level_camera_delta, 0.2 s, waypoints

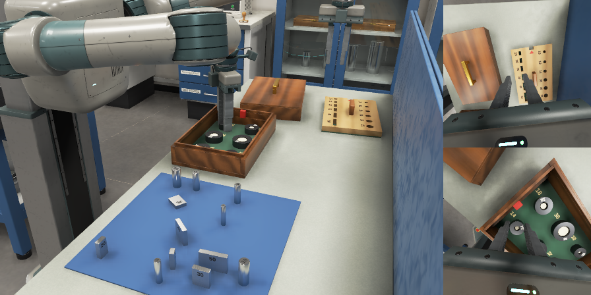R 10 462 1062, 0 100 0, 32 0 -95, 39. L 362 319 1244, 0 100 0, 97 0 -26, 32. Base. Camera 484, 0 45 89, 100 0 0

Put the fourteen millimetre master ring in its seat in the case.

R500500500500500500508 L500500500500501500500 B500500500
